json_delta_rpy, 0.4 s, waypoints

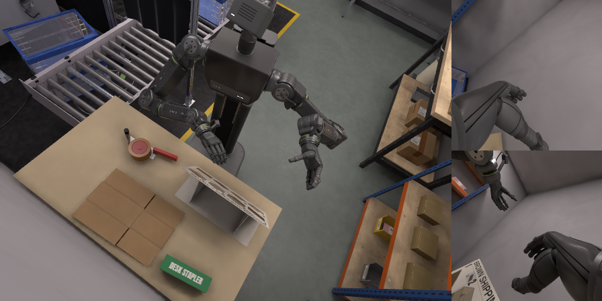R 465 99 1143, 55 66 -52, 35 38 85, 49, tips 12 9 104, 18 70 105, 3 70 106, -10 70 102, -23 72 92. L 482 349 1324, 90 -43 7, -43 -89 15, 81, tips 13 10 103, 18 -89 104, 3 -89 105, -11 -90 102, -24 -88 86. Base. Camera 893 136 1972, -50 -4 -87, -38 91 18

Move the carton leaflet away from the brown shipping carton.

{"right": {"position": {"x": 19.3, "y": 41.4, "z": -32.7}, "rotation": {"roll": 3.4, "pitch": 30.4, "yaw": -11.9}, "thumb": {"thumb_x": 0.1, "thumb_y": -0.3, "thumb_z": 0.0}, "index": {"index_x": 0.0, "index_y": 0.1, "index_z": 0.0}, "ring": {"ring_x": 0.0, "ring_y": 0.5, "ring_z": 0.0}, "little": {"little_x": 0.0, "little_y": -0.1, "little_z": 0.0}}, "left": {"position": {"x": 0.0, "y": -0.2, "z": 0.0}, "rotation": {"roll": 0.1, "pitch": -0.1, "yaw": -0.1}}, "base": {"forward": 0.1, "left": 0.0, "turn_left": 0.0}}
